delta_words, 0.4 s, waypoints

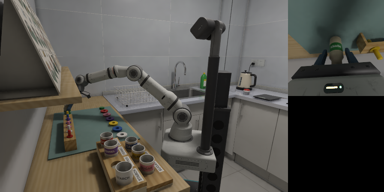R -521 370 1078, -45 86 -22, 44 0 -90, 60. Base. Camera 435, 0 24 97, 100 0 0

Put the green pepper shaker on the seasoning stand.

R left 2 down 5 near 2 tipaway 0 close 28 B500500500
